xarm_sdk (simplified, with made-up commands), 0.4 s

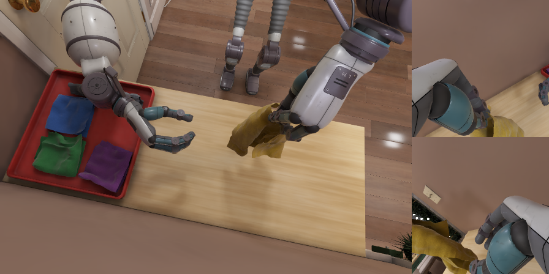R 780 -240 175, -24 95 -20, 97 25 0, 30, tips 21 33 153, 30 83 154, 6 83 155. L 788 -42 341, -4 -20 -98, -99 17 0, 0, tips 19 -48 154, 31 -58 154, 3 -61 155. Base. Camera 980 -177 765, -29 -1 -96, -14 99 3
right.set_servo_cartesian([779.5, -239.7, 175.4, -179.4, -78.5, 103.6])
right.set_gripper_position(216)
right.move_thumb(21.0, 32.7, 153.3)
right.move_index(29.6, 83.5, 154.4)
right.move_middle(5.9, 83.1, 154.5)
left.set_servo_cartesian([788.0, -41.8, 340.8, 179.7, -11.5, -99.8])
left.set_gripper_position(0)
left.move_thumb(19.0, -48.5, 153.8)
left.move_index(30.7, -58.4, 153.6)
left.move_middle(3.2, -61.1, 154.8)
base.move(0.0, 0.0, 0.0)

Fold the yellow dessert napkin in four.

right.set_servo_cartesian([781.4, -229.1, 192.4, -179.2, -75.0, 102.0])
right.set_gripper_position(120)
right.move_thumb(21.9, 39.5, 152.3)
right.move_index(29.6, 79.8, 154.0)
right.move_middle(5.9, 80.1, 154.0)
left.set_servo_cartesian([788.0, -41.3, 341.2, 179.7, -11.9, -110.7])
left.move_thumb(25.6, -86.1, 136.6)
left.move_index(27.6, -36.9, 143.2)
left.move_middle(7.0, -49.1, 148.4)
